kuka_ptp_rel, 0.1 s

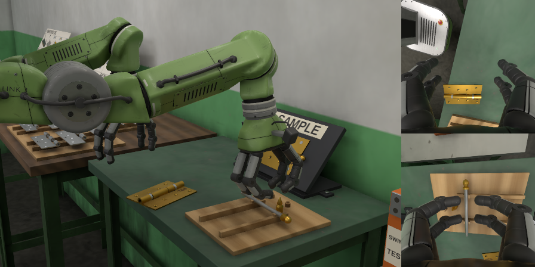R joints 8 -6 76 35 133 120 -49, 561 -292 63, 11 -13 -99, -99 1 -11, 20, tips 18 -18 131, 18 18 131, -18 18 130, -18 -18 131. L joints -20 -32 88 53 126 140 -18, 432 70 71, 0 0 -100, 96 28 0, 104, tips 18 60 147, 18 -60 147, -18 -60 147, -18 60 147. Torso joints 728. Base. Camera 25 -913 415, 50 82 -28, 85 -53 0

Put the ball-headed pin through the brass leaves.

R: PTP_REL {A1 1.09, A2 3.22, A3 -2.16, A4 -2.16, A5 1.20, A6 0.64, A7 -0.95}
R: GRIP(20.0)
L: PTP_REL {A1 0.00, A2 -0.17, A3 0.08, A4 0.13, A5 -0.01, A6 0.02, A7 -0.01}
L: GRIP(104.6)
